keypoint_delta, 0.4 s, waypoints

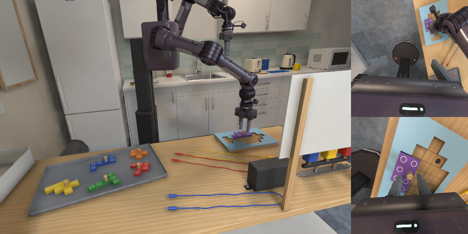R 377 473 1036, 0 100 0, 65 0 -76, 36. L 301 60 1211, 0 100 0, -16 0 -99, 110. Base. Camera 538, -2 35 94, 100 5 0

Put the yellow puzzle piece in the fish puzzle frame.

R496491496527500511474501487 L499500500501500499501501499 B500500500
